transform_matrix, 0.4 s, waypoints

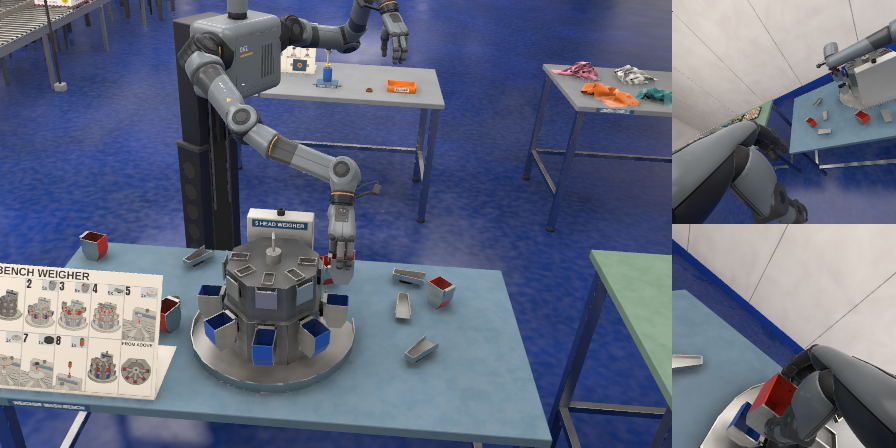R 746 -412 987, -1 -1 -100, 51 -86 1, 47, tips 17 13 124, 26 76 125, 6 76 125, -14 43 56. L 469 281 1313, 1 1 -100, -86 51 0, 69, tips 17 -4 124, 27 -89 125, 6 -89 125, -13 -40 67. Base. Camera 1412 -1553 1865, -45 74 -51, 84 54 5
right matrix: 0.862 0.507 -0.007 0.746 0.507 -0.862 -0.010 -0.412 -0.011 0.006 -1.000 0.987; gripper: 0.047; thumb: 0.017 0.013 0.124; index: 0.026 0.076 0.125; middle: 0.006 0.076 0.125; ring: -0.014 0.043 0.056
left matrix: -0.507 -0.862 0.006 0.469 -0.862 0.507 0.011 0.281 -0.012 0.000 -1.000 1.313; gripper: 0.069; thumb: 0.017 -0.004 0.124; index: 0.027 -0.089 0.125; middle: 0.006 -0.089 0.125; ring: -0.013 -0.040 0.067
base: 0.000 0.000 0.000

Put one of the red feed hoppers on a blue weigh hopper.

right matrix: 0.862 0.507 -0.017 0.734 0.507 -0.862 0.004 -0.424 -0.013 -0.012 -1.000 0.979; gripper: 0.032; thumb: 0.019 0.034 0.120; index: 0.025 0.065 0.123; middle: 0.006 0.065 0.122
left index: 0.028 -0.089 0.125
